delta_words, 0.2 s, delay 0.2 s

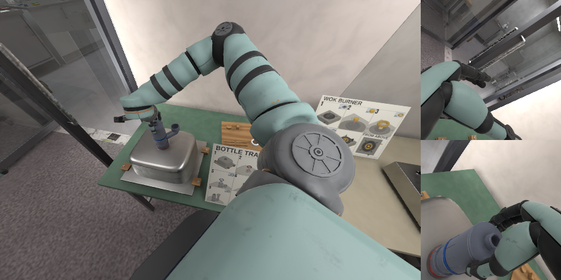R -214 432 422, 0 100 0, -6 0 100, 52, tips 13 5 105, 18 70 105, 3 70 105. L -436 276 136, 32 -10 94, 90 -27 -33, 81, tips 13 10 103, 18 -89 104, 3 -89 105. Base. Head -46 49. Camera 708, 3 78 63, 100 -4 0

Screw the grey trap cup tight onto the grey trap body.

R right 1 away 1 cw 51 close 15t501519498i499488499m500494499 L left 1 B500500500 E500500
